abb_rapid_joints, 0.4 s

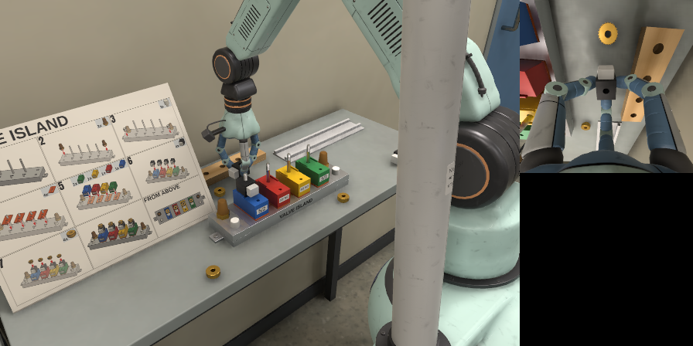R joints -6 30 105 -1 38 31, 473 49 51, 0 1 -100, 91 -42 0, 26, tips 0 -23 146, 19 11 146, -16 9 145. Torso joints 280. Base. Camera -241 555 586, 66 -52 -54, -63 -77 -3
MoveAbsJ [-5.6,29.7,104.6,-0.6,38.1,30.8], vmax, fine, tool0;
g_MoveTo 25.9;
Set_thumb [0.0,-22.7,145.8];
Set_index [19.0,10.9,146.3];
Set_middle [-15.9,9.0,145.4];
Set_torso [280.0];
Set_base [0.0,0.0,0.0];

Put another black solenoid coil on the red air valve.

MoveAbsJ [-5.7,26.9,104.7,-0.6,40.9,23.0], vmax, fine, tool0;
g_MoveTo 10.9;
Set_thumb [0.0,-10.6,140.6];
Set_index [4.1,-0.1,138.2];
Set_middle [-4.0,2.0,139.3];
Set_base [-0.1,0.1,0.0];
